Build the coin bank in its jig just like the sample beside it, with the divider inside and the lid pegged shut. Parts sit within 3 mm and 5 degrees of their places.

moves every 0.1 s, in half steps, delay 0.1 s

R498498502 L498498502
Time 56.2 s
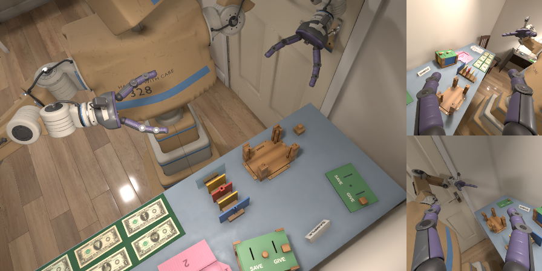C559 R453640357596514524517540410126t500426646i500574647e335649327 L543657393441528424421464549126t500575646i500426647e546607481

B502496503
B507486511
B513472521
B519460531
B524451537
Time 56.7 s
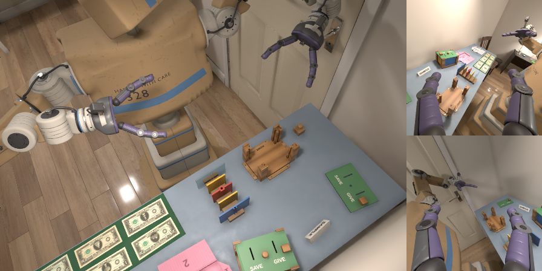C559 R451640352595514528521540411126t500426646i500574647e333649320 L539657392444527422419464546126t500575646i500426647e540607480

L496496498 B526447540
B526447541
B524453537
B520460531
B513472522
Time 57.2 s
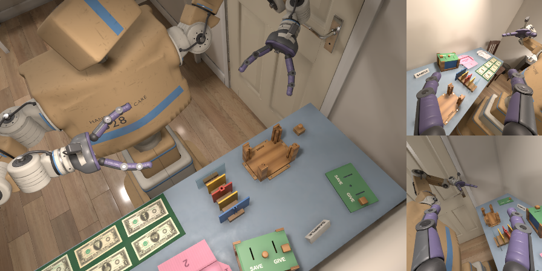C559 R443641333590514541532541414126t500426646i500574647e332649284 L525657384455528415413464535126t500575646i500426647e513607472

B507485512
hold
hold
hold
hold
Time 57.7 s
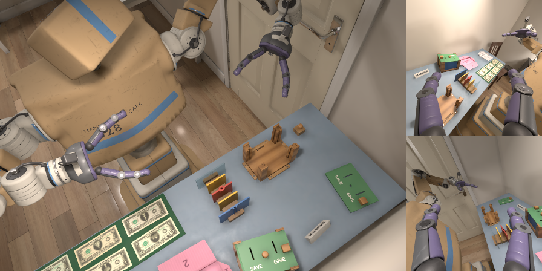C559 R441640328589514544536540416126t500426646i500574647e332649273 L522657382458528414412464531126t500575646i500426647e505607469

hold
hold
hold
hold
R498492502 L498492502
R496482500e508500498 L496482500e498494510
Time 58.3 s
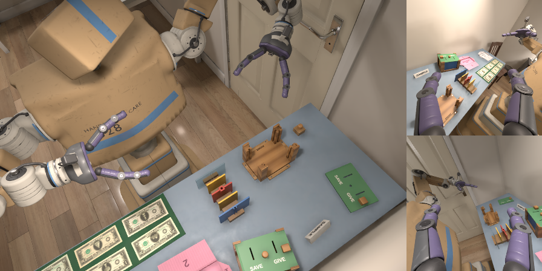C559 R441640328589514544536541416126t500426646i500574647e332649273 L522657382458528414412464531126t500575646i500426647e506607469

R496468500e512494498 L496468500e498484516
R496456502e514482498 L496454502e498474516
R498446502e516470498 L498444502e496470516
R498448500e512468498 L498446502e496466512
R498454500e510468500 L498454500e500466508
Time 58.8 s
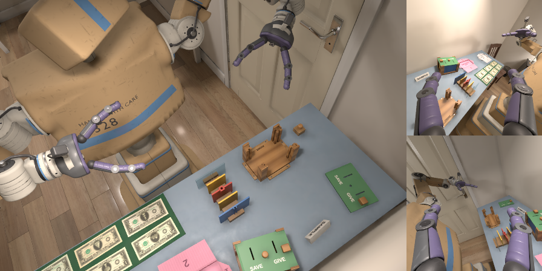C559 R441630328589514544536540416126t500426646i500574647e335645273 L522647382458528414412464531126t500575646i500426647e504602473

R496456500e508468500 L498456500e502464506
R496454500e508466500 L496452500e500464506
R496456502e506468500 L496456502e500464506
R498456502e508466500 L496454502e500464506
R498458502e508468500 L498456500e502464504
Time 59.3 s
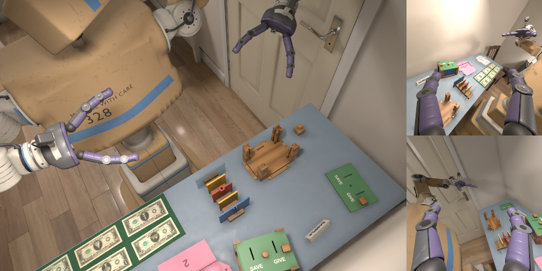C559 R441619328589514544536541416126t500426646i500574647e337636273 L521635382458528414412464531126t500575646i500426647e504593475

R496456500e508468500 L498456500e502466504
R496458500e506470500 L498458500e502466506
R496456500e508468500 L496456502e502464506
R496462502e508472500 L496460502e504464504
R498470502e506480502 L496470500e506468502
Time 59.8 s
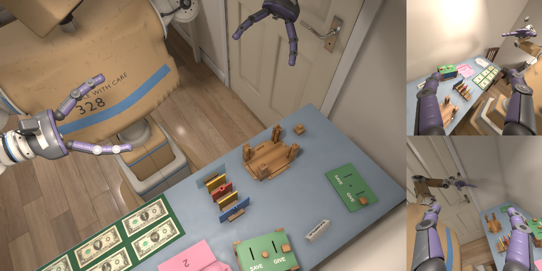C559 R441608328589514544536541416126t500426646i500574647e339628273 L522624382458528414412464531126t500575646i500426647e504584476

R498484500e506494502 L496484500e504486502
R496494500e504504500
hold
hold
hold
